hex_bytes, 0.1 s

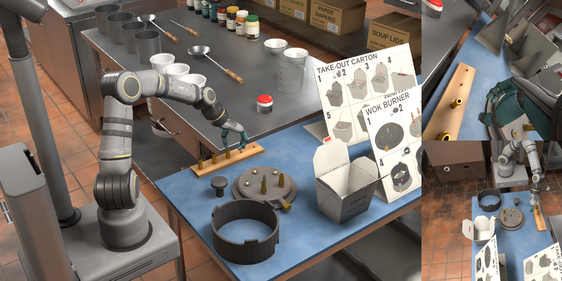R 26 934 1379, -8 100 0, 100 8 5, 29, tips 13 19 104, 20 60 105, 6 60 105. Base. Camera 1906, -3 55 83, 100 5 0

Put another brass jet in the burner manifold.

86C7F281B7CD7FE71EA56800800800800800800800800800800800800
